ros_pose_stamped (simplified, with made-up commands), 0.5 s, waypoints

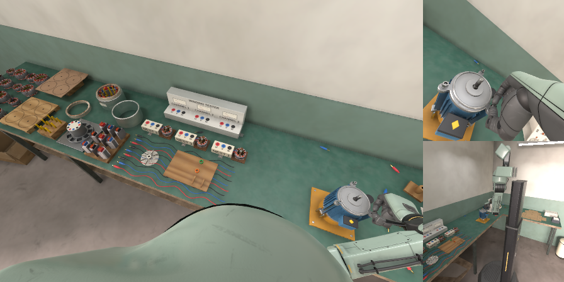R 482 -492 188, 4 -3 -100, 98 -20 5, 0, tips 22 42 128, 24 68 130, 8 53 82, -14 49 74. Base. Head 19 54. Camera 99 24 923, 55 19 -81, 33 -94 0
pose: {position: {x: 0.4822, y: -0.4916, z: 0.1884}, orientation: {x: 0.774, y: 0.633, z: 0.007, w: 0.025}}
gripper: {position: 0.0000}
thumb: {thumb_x: 0.0225, thumb_y: 0.0417, thumb_z: 0.1282}
index: {index_x: 0.0245, index_y: 0.0682, index_z: 0.1304}
middle: {middle_x: 0.0082, middle_y: 0.0526, middle_z: 0.0820}
ring: {ring_x: -0.0135, ring_y: 0.0493, ring_z: 0.0736}
base: {forward: 0.0000, left: 0.0000, turn_left: 0.000}
head: {pan: 0.336, tilt: 0.950}

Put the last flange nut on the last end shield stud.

pose: {position: {x: 0.4832, y: -0.4917, z: 0.1825}, orientation: {x: 0.774, y: 0.632, z: 0.007, w: 0.025}}
thumb: {thumb_x: 0.0225, thumb_y: 0.0432, thumb_z: 0.1277}
index: {index_x: 0.0244, index_y: 0.0664, index_z: 0.1297}
middle: {middle_x: 0.0081, middle_y: 0.0527, middle_z: 0.0820}
ring: {ring_x: -0.0135, ring_y: 0.0494, ring_z: 0.0735}
head: {pan: 0.333, tilt: 0.950}
